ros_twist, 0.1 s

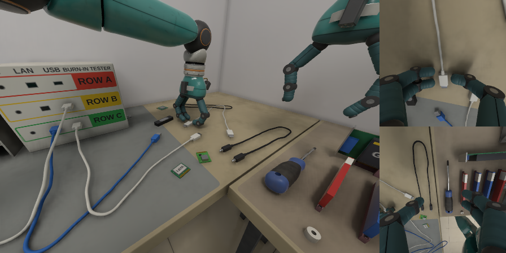R 419 -231 130, -5 5 -100, -84 -54 1, 73, tips 0 -46 145, 12 45 147, -12 45 146. L 573 0 6, -4 7 -100, -71 -71 -3, 26, tips 0 23 130, 12 -21 131, -12 -21 130. Base. Head 0 29. Camera 194 0 197, 88 0 -48, 0 -100 0

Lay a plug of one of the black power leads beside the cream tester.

right_twist: {linear: {x: 0.000, y: 0.000, z: 0.000}, angular: {x: 0.00, y: 0.00, z: 0.00}}
right_gripper: {position: 0.073}
right_thumb: {thumb_x: 0.000, thumb_y: 0.000, thumb_z: 0.000}
right_index: {index_x: 0.000, index_y: 0.000, index_z: 0.000}
right_middle: {middle_x: 0.000, middle_y: 0.000, middle_z: 0.000}
left_twist: {linear: {x: 0.002, y: 0.001, z: 0.069}, angular: {x: 0.00, y: 0.00, z: 0.00}}
left_gripper: {position: 0.027}
left_thumb: {thumb_x: 0.000, thumb_y: 0.000, thumb_z: 0.000}
left_index: {index_x: 0.000, index_y: 0.000, index_z: 0.000}
left_middle: {middle_x: 0.000, middle_y: 0.000, middle_z: 0.000}
cmd_vel: {linear: {x: 0.000, y: 0.000}, angular: {z: 0.00}}
head: {pan: 0.00, tilt: 0.00}
